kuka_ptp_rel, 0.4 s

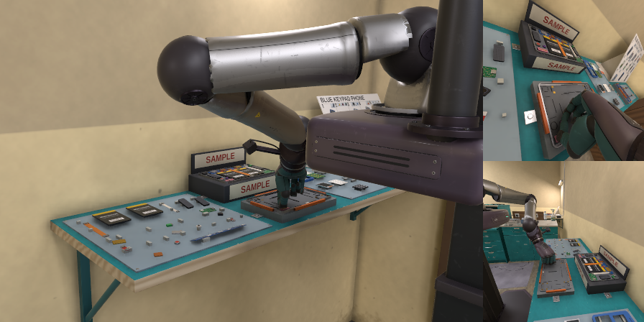R joints -52 97 -57 126 150 42 -55, 415 -115 15, 1 0 -100, 70 -71 0, 0, tips 18 40 104, 20 50 105, 6 44 66, -10 42 59, -22 41 54. Torso joints 823. Base. Camera -255 677 355, 70 -68 -21, -69 -72 3

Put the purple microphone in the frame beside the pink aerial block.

PTP_REL {A1 0.05, A2 -2.37, A3 -2.33, A4 2.14, A5 -2.77, A6 0.83, A7 -0.42}
SET_index({index_x 0.1, index_y 0.3, index_z -0.1})
SET_middle({middle_x 0.1, middle_y 1.2, middle_z -2.3})
SET_ring({ring_x 0.3, ring_y 0.9, ring_z -2.0})
SET_little({little_x -0.3, little_y 0.7, little_z -1.4})
